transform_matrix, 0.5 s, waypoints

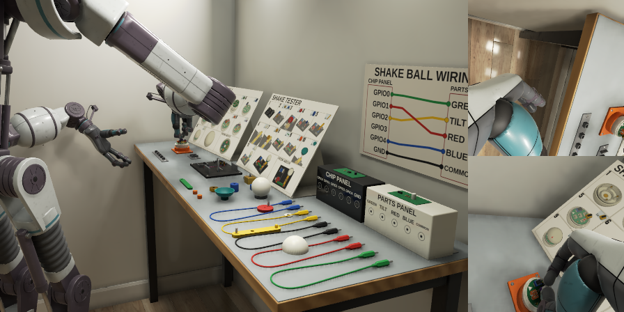R 707 -222 57, 0 0 -100, 98 -17 0, 0, tips 24 44 133, 27 68 136, 9 55 84. L 582 -16 33, -6 -99 -10, -25 -9 97, 119, tips 22 14 152, 30 -130 154, 6 -130 154. Base. Camera -1018 -940 424, 94 27 -23, 27 -96 0
right matrix: 0.174 0.985 0.001 0.707 0.985 -0.174 0.003 -0.222 0.003 0.001 -1.000 0.057; gripper: 0.000; thumb: 0.024 0.044 0.133; index: 0.027 0.068 0.136; middle: 0.009 0.055 0.084
left matrix: 0.968 -0.245 -0.061 0.582 -0.084 -0.085 -0.993 -0.016 0.238 0.966 -0.103 0.033; gripper: 0.119; thumb: 0.022 0.014 0.152; index: 0.030 -0.130 0.154; middle: 0.006 -0.130 0.154
base: 0.000 0.000 0.000

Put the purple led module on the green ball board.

right matrix: 0.191 0.982 0.009 0.709 0.981 -0.191 -0.022 -0.222 -0.020 0.013 -1.000 0.054; thumb: 0.024 0.046 0.132; index: 0.027 0.066 0.134; middle: 0.009 0.055 0.085
left matrix: 0.968 -0.245 -0.061 0.582 -0.084 -0.085 -0.993 -0.017 0.238 0.966 -0.103 0.033
